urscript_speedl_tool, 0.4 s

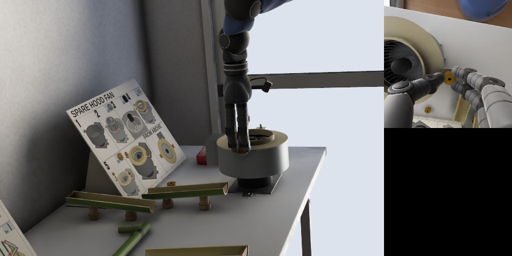R 84 461 1560, 0 100 0, -23 0 -97, 12, tips 0 -18 175, 15 16 178, -15 17 177. Base. Camera 1412, -2 26 97, 100 9 0

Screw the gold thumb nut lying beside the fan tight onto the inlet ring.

speedl(in_tool([0.005, 0.002, 0.000, -0.01, 0.01, 1.78]), a=5)
rq_move(255)
set_thumb([0.000, 0.002, 0.000])
set_index([0.000, -0.001, -0.002])
set_middle([0.000, 0.000, 0.000])
set_base([0.000, 0.000, 0.000])
